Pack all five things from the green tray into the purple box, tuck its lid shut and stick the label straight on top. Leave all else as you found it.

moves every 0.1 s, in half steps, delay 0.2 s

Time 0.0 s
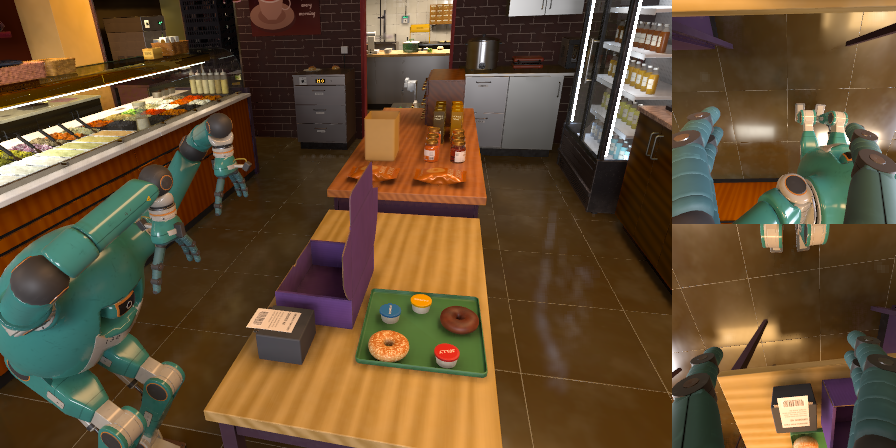C526 R394645487499600500531500595126t500425646i512574647m488574647e355612429 L410633572501600500469500405126t500575645i512426647m488426647e372606628

hold
R500496500 L500496500
R498490501e511504500 L498490501e493486499
R498478501e518504501 L498480501e486470497
R498470501e516496502 L497470499e483458496
R500462500e511484504 L498460501e482452495
R500454500499500498500e509476507 L500454500499500498500e482448493
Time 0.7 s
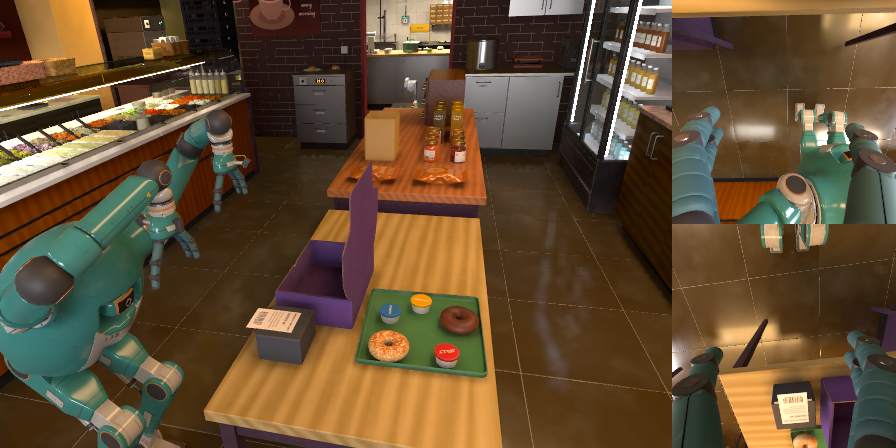C526 R393640487500600500531500595126t500425646i512574647m488574647e357612429 L410629572501600500469500405126t500575645i512426647m488426647e369600627

R500446500e508472509 L500446500e483446490
R500450500e504468509 L500448500e484448489
R500456500e499464507 L500456500e488452492
R500458500e496462506 L501460502e489454494
R500460500e495460504 L501460502e489454496
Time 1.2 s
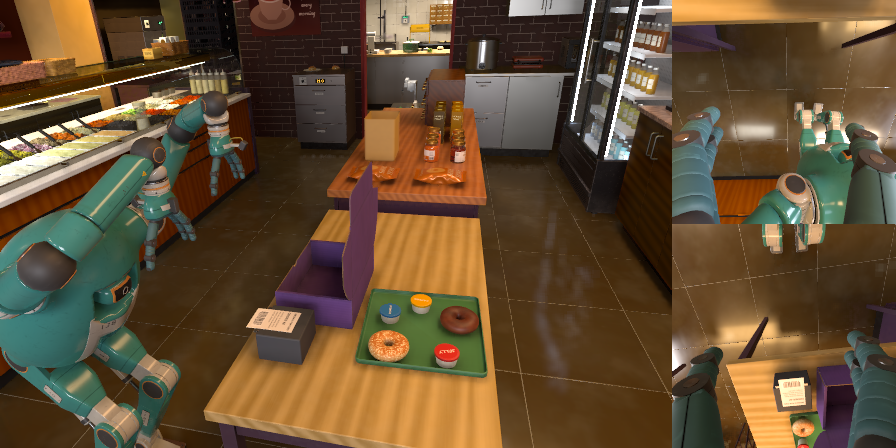C526 R393626487500600500531500595126t500425646i512574647m488574647e358604431 L410614572502600500469500405126t500575645i512426647m488426647e365587625

R498460501e494458502 L500458500e489454496
R498458501e493456505 L500458500e489452494
R500454500e493456505 L498454501e489452494
R500456500e493456505 L498456501e489452496
R500456500e493456505 L500456500e489450496
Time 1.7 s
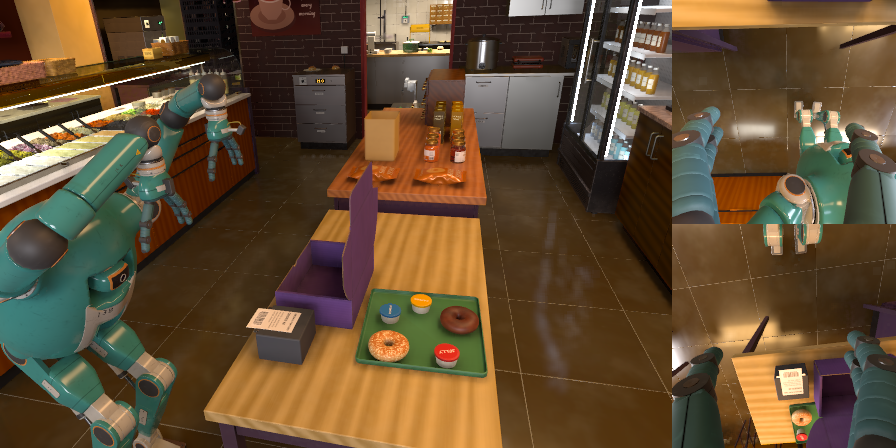C526 R393614487500600500531500595126t500425646i512574647m488574647e357592433 L410602572502600500469500405126t500575645i512426647m488426647e362574623

R500456500e491454504 L500456500499500498500e489450496
R498452501499500498500e490452507 L500454500e489450496
R498454501e490454507 L498454501e492452497
R498454501e490456507 L498454501e495454498
R500456500e490456507 L498456501e496454500
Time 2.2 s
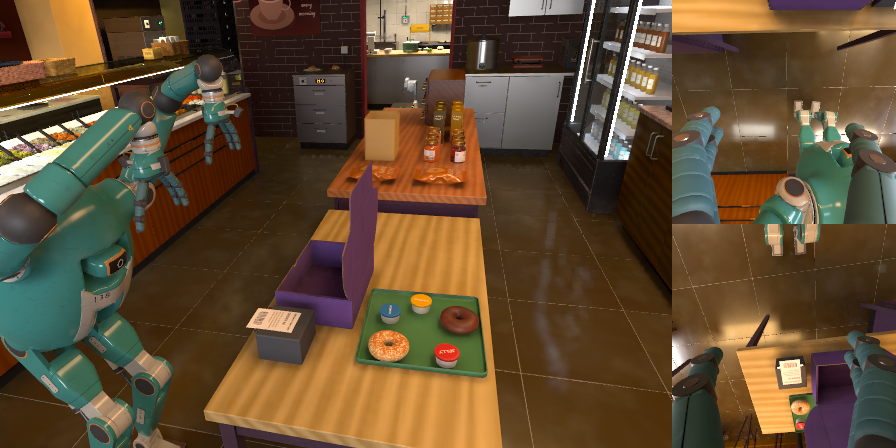C526 R393602487501600500531500595126t500425646i512574647m488574647e354580434 L409590572502600499469500405126t500575645i512426647m488426647e359561622

R498456501e488456507 L498456501e494454501
R498460501e488458507 L498460501e494454501
R500460500e486458508 L498460501e496456502
R500458500e485458511 L500458500e499458503
R500460500e482458514 L502460499e501462502
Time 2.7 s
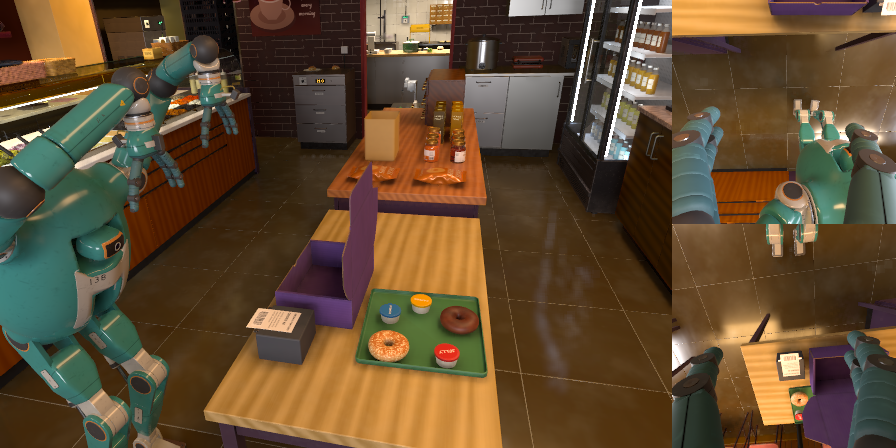C526 R392591487501600500531500595126t500425646i512574647m488574647e351568436 L409580572502600499469500405126t500575645i512426647m488426647e358548622

R502468499e480462513 L504470500e503466501
R506482498501500502500e480468513 L504482500e504474500
R507494497e487482510 L506492498501500502500e510490498
R507504497501500502500 L507502497e514502496
R506506498 L506506499501500502500e513508499
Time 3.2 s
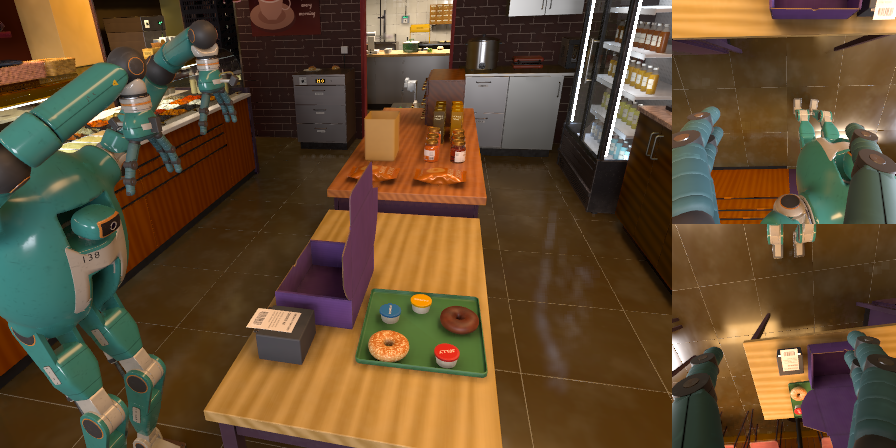C526 R393585487500600500530500595126t500425646i512574647m488574647e346559440 L410573572501600500469500405126t500575645i512426647m488426647e359540621

R500498500500500500500 L503498501
hold
hold
R498510479499506498500t500503500i500497500m500497500e483492481
R499526457497512497500t500512500i500489500m500489500e466488462
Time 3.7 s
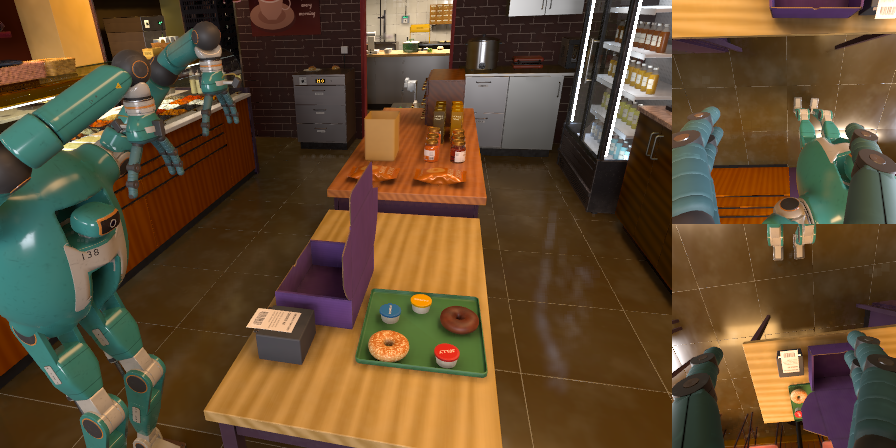C526 R394585487499600500531500595126t500425646i512574647m488574647e347560440 L411573572501600500469500405126t500575645i512426647m488426647e361541621

R499538442497514497500i500488500m500488500e459488455
R498542435498516496500t500510499i500489499m500489499e456490454
R497548427498518496500t500507499i500490499m500490499e455504447
R497556418496520495500t500506500i500489500m500489500e461520445
R499562411496522495500t500506500i500488500m500488500e464530446
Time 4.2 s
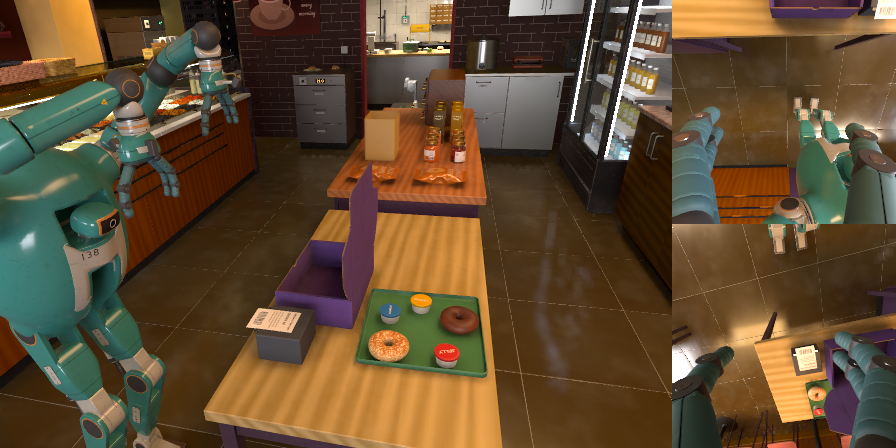C526 R393596472502600498543501590101t500439645i512558647m488558647e337558428 L411573572501600500469500405126t500575645i512426647m488426647e361541621

R499560411496524495500t500506500i500494500m500494500e461530449
R497558412496524495500t500508500i500495500m500495500e460528454
R498560414496522495500t500508500i500497500m500497500e465530459
R499560413496522495500t500500501i500496500m500496500e464528463
R499558413496522495500t500511500i500487499m500487499e464524468
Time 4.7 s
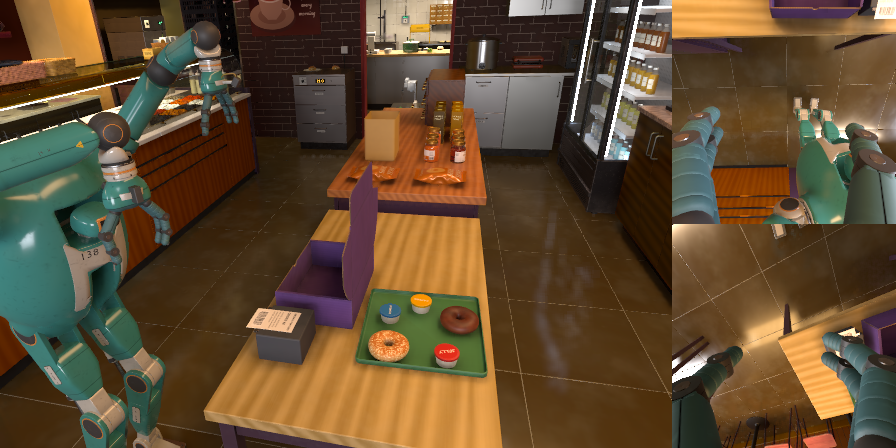C526 R393613448505600494561502579080t500450646i512547647m488547647e327567415 L411574572501600500469500405126t500575645i512426647m488426647e361542621

R497560412496522495500t500503500i500499500m500499500
R497560412494522496500t500501499i500501500m500501500
R499560411494522496500t500499499i500505500m500505500
R499560413496522495500i500503500m500503500
R499560413496522495500
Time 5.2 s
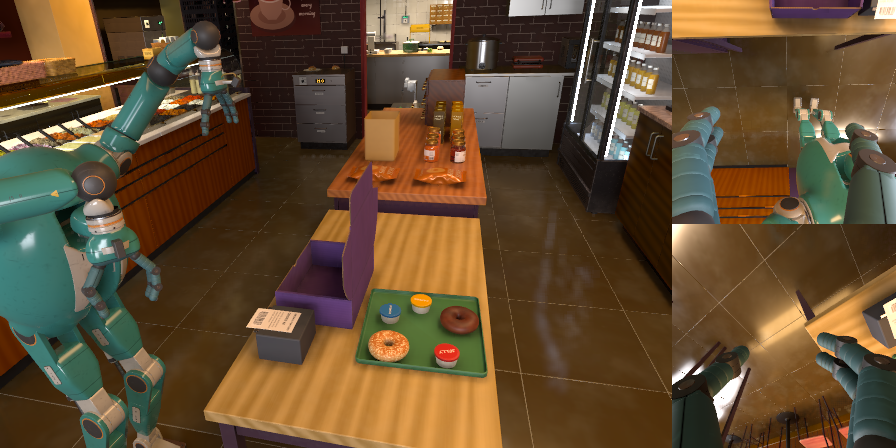C526 R393629424506599488576503565073t500453645i512543646m488543646e318574407 L411573572501600500469500405126t500575645i512426647m488426647e361542621

R499560413496522495500
R499562411496522495500
R497560412496522495500
R498560414496522495500
R498560416496522495500
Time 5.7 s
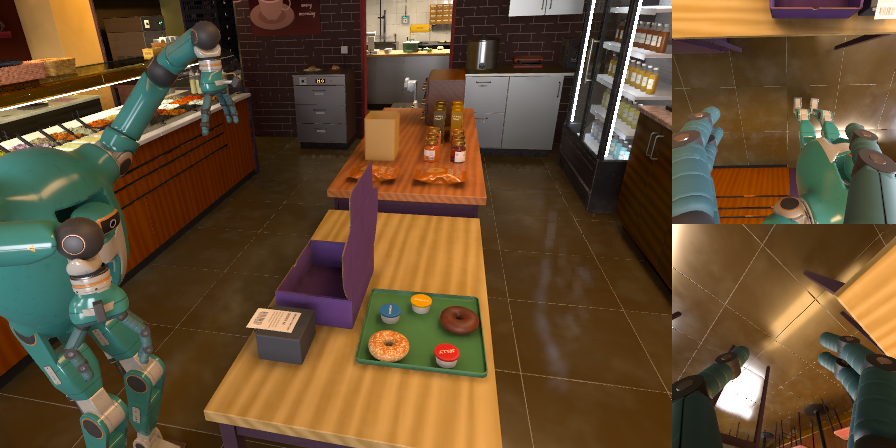C526 R392646400507598484588502547073t500454645i512545646m488545646e314582403 L411573572501600500469500405126t500575645i512426647m488426647e361542621

R499552426496520495500
R500544439497516497500
R501536447497514497500
R500532454497512497500
R499518472
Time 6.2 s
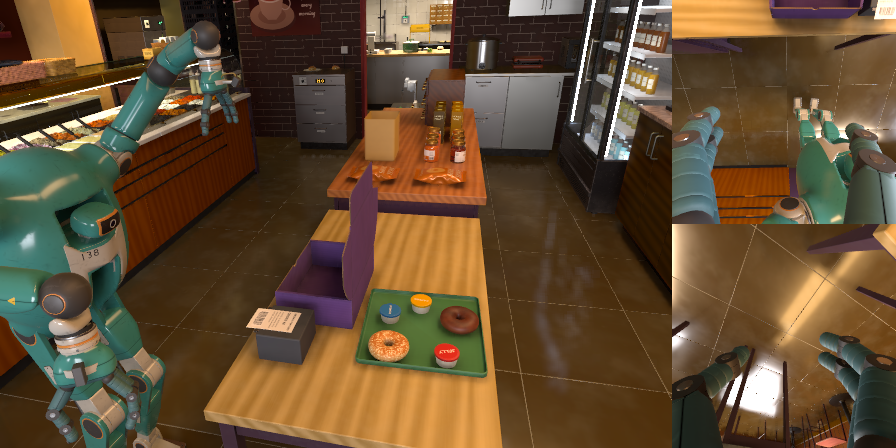C526 R392660380507598479595500530073t500454645i512545646m488545646e315589402 L411573572501600500469500405126t500575645i512426647m488426647e361542621

hold
hold
hold
hold
B501498503
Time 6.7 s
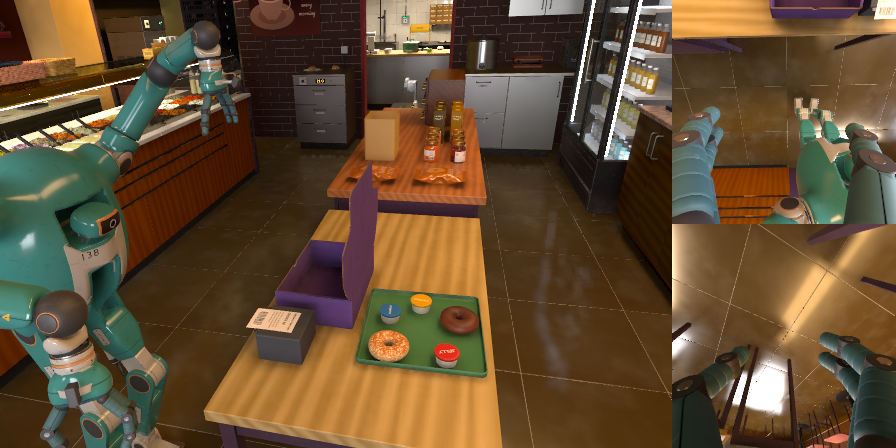C526 R392662378507597478596500529073t500454645i512545646m488545646e315590402 L411573572501600500469500405126t500575645i512426647m488426647e361542621

B503494509
B506489516
B508485522
B511481528
B513478534
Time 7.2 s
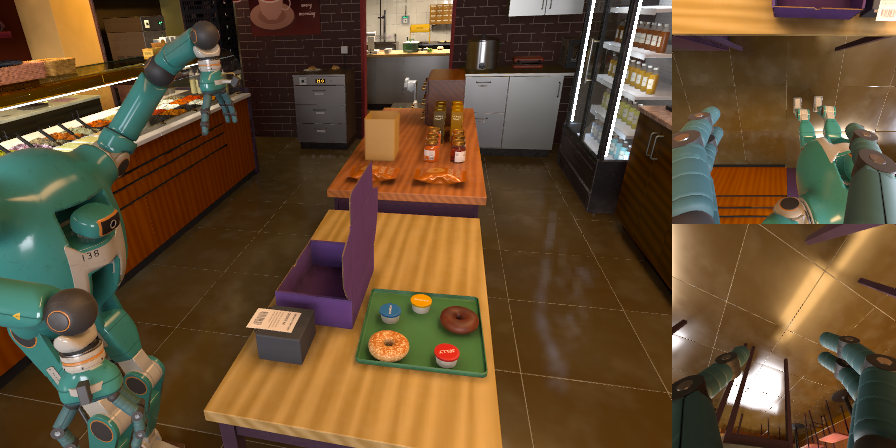C526 R399662378508597479594500533073t500454645i512545646m488545646e322590398 L410573573501600500473500404126t500575645i512426647m488426647e358542619

B515475539
B516472543
B518469548
B520466551
R502502499 B521465554
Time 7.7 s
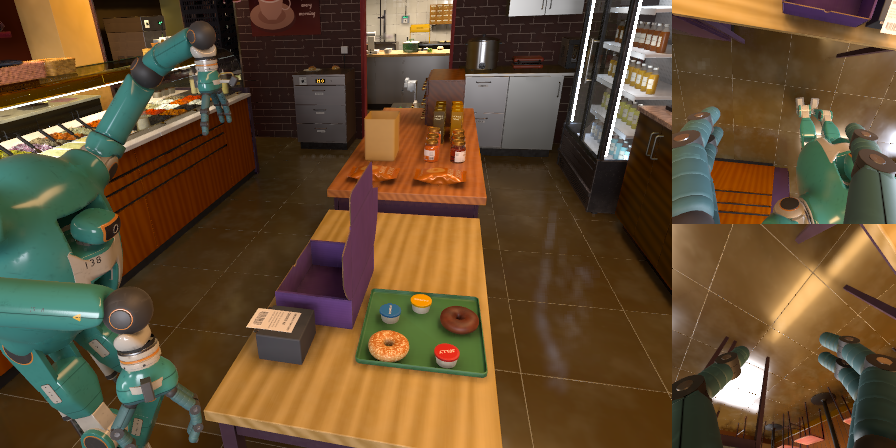C526 R429662380511597480587500549073t500454645i512545646m488545646e346590388 L406573574501600500489500401126t500575645i512426647m488426647e349542612

B522464556
B522463557
B523462557
B522463557
B522464556
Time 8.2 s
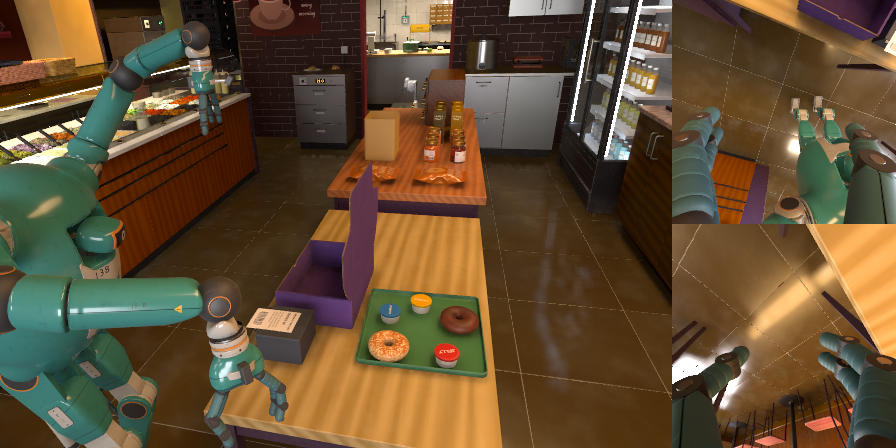C526 R462662388515597483577500564073t500454645i512545646m488545646e382590380 L403573574501600500508500400126t500575645i512426647m488426647e338542600

B521465554
B520466552
L500500500 B519469549
B517471545
B515473540
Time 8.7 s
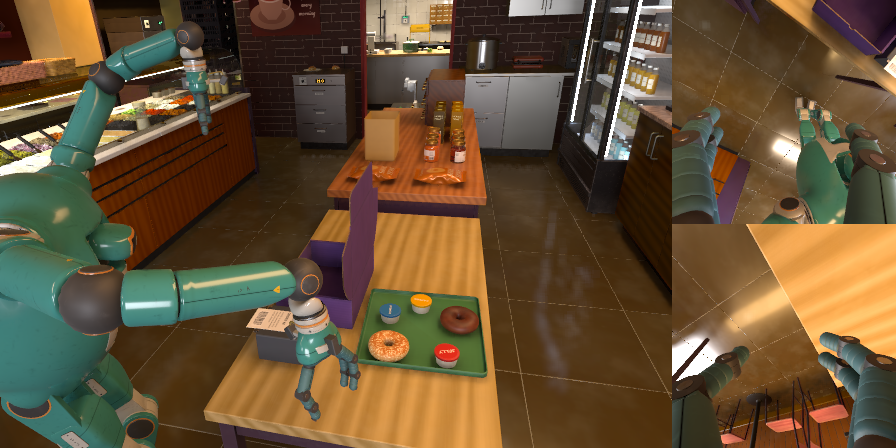C526 R496662404518597487561500579073t500454645i512545646m488545646e417590380 L399573573501600501530500404126t500575645i512426647m488426647e330542586

B513477535
B511481530
B509484524
B507488518
B504493511
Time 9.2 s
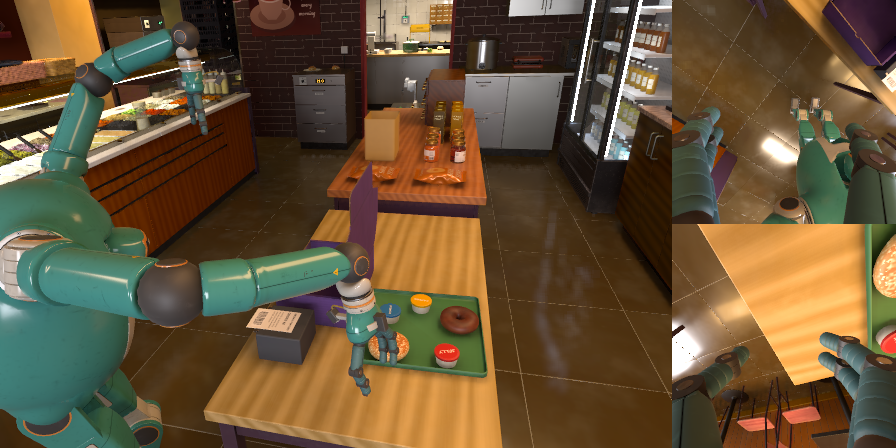C526 R512662416519597488552500585073t500454645i512545646m488545646e439590383 L397573573501600501540500408126t500575645i512426647m488426647e327542577

B502497505
hold
B500499501
B501498503
B502497505
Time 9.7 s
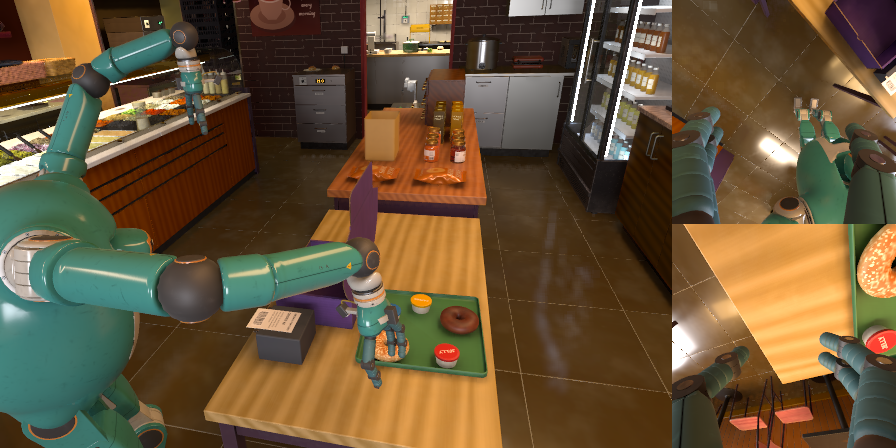C526 R515662419520597489550500587073t500454645i512545646m488545646e443590384 L396573573501600501542500409126t500575645i512426647m488426647e326542575

B502496506
B502495506
B503495507
B503494509
B503493510
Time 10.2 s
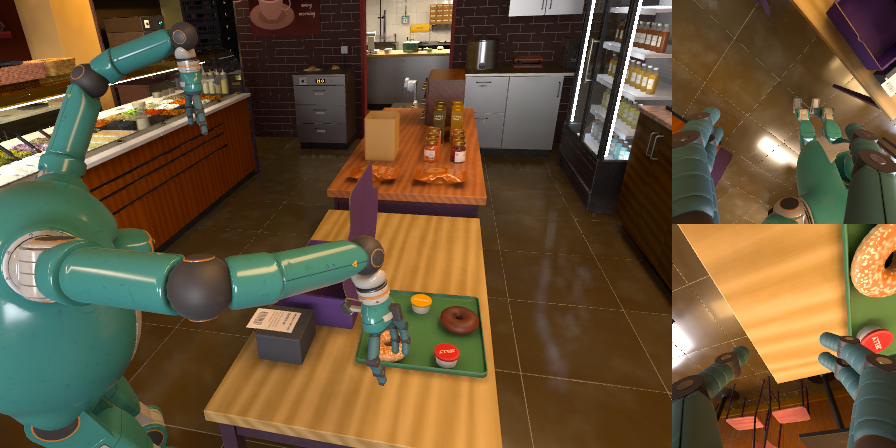C526 R518662421520597489548500588073t500454645i512545646m488545646e446590384 L396573573501600501544500410126t500575645i512426647m488426647e326542573

B504493511
B505493511
B505492512
B504491513
B504491513
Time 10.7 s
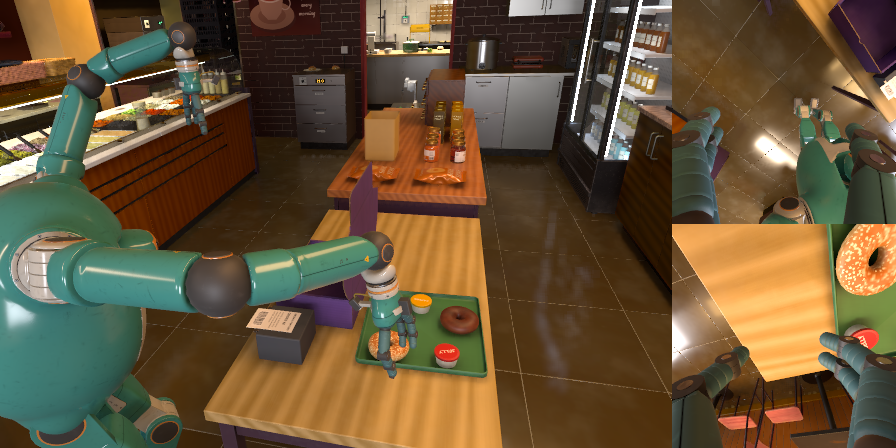C526 R523662426520597490545500589073t500454645i512545646m488545646e453590387 L395573573501600501547500412126t500575645i512426647m488426647e325542570

B505491513
B505491514
B505491515
B506490515
B506490514
